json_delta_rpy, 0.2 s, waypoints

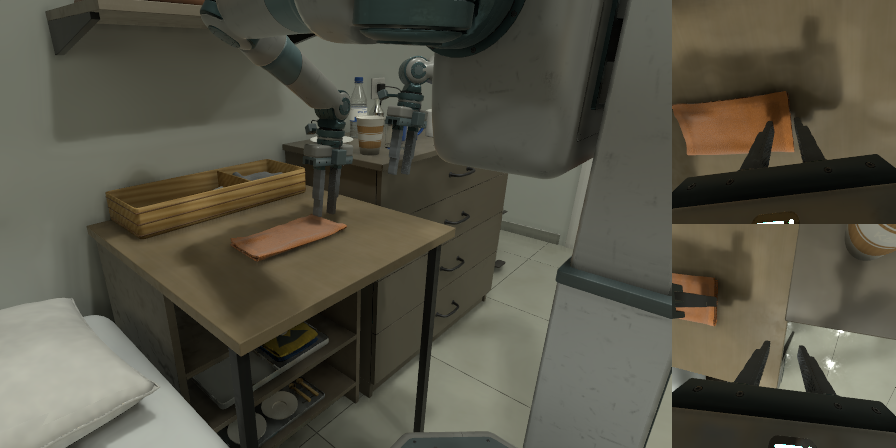R 491 -336 872, 0 17 -98, 0 -98 -17, 51. L 551 -105 800, 0 12 -99, 0 -99 -12, 37. Base. Camera -176 597 1160, 65 -67 -37, -72 -70 -1

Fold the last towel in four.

{"right": {"position": {"x": -0.1, "y": 0.0, "z": 0.0}, "rotation": {"roll": -0.1, "pitch": 0.0, "yaw": -0.1}}, "left": {"position": {"x": 0.2, "y": -0.2, "z": -13.0}}, "base": {"forward": 0.1, "left": 0.1, "turn_left": 0.0}}
